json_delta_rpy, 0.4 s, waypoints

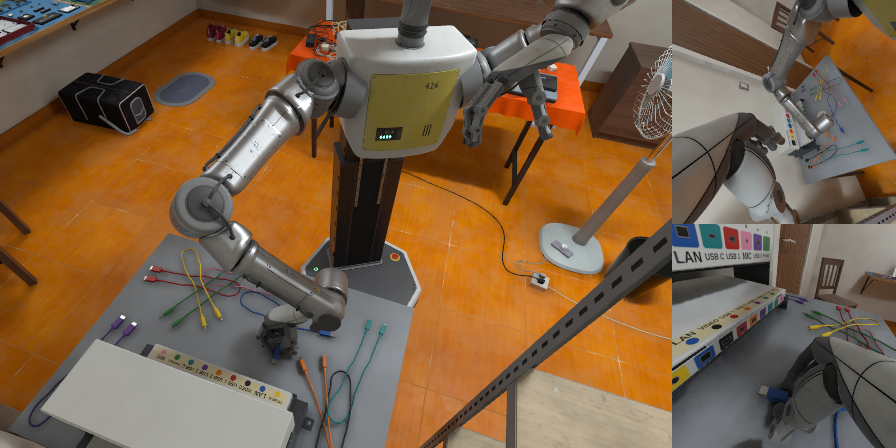R 502 -396 8, 40 -17 -90, -44 -90 -3, 11, tips 17 32 122, 18 70 124, 7 47 80, -11 44 71. L 441 29 566, 50 0 -86, 13 99 8, 104, tips 9 10 133, 25 -112 135, 7 -113 135, -11 -113 131. Base. Camera 879 -369 923, -63 17 -76, 21 98 4

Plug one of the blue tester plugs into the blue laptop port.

{"right": {"position": {"x": -0.8, "y": -0.9, "z": -3.2}, "rotation": {"roll": 0.1, "pitch": 0.0, "yaw": 0.0}, "grip": 0.08, "thumb": {"thumb_x": 0.0, "thumb_y": 2.0, "thumb_z": 0.0}, "index": {"index_x": 0.1, "index_y": -2.4, "index_z": -0.3}, "middle": {"middle_x": 0.0, "middle_y": 0.0, "middle_z": -0.5}, "ring": {"ring_x": 0.0, "ring_y": 0.0, "ring_z": 0.1}}, "left": {"position": {"x": -0.4, "y": -0.1, "z": 0.0}, "thumb": {"thumb_x": 0.0, "thumb_y": -0.1, "thumb_z": 0.0}, "middle": {"middle_x": 0.0, "middle_y": 0.1, "middle_z": 0.0}}, "base": {"forward": 0.0, "left": 0.1, "turn_left": 0.0}}
